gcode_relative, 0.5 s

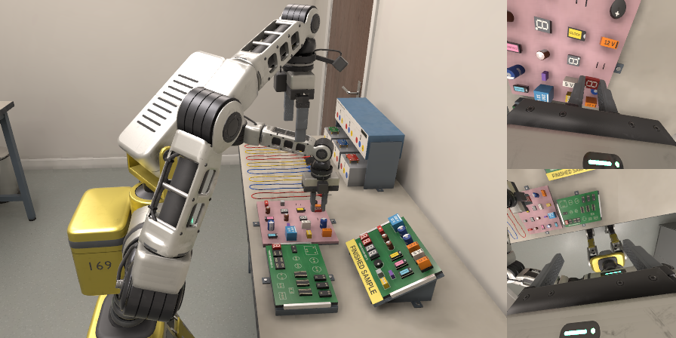R 338 52 476, 0 0 -100, 0 -100 0, 110. L 507 364 60, 0 0 -100, 100 -5 0, 24. Base. Camera 149 -753 793, 11 88 -46, 99 -12 1

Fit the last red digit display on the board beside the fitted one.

T2 G91 G1 X-84.3 Y-89.4 Z3.9 A0.0 B0.0 C0.0 S0.0
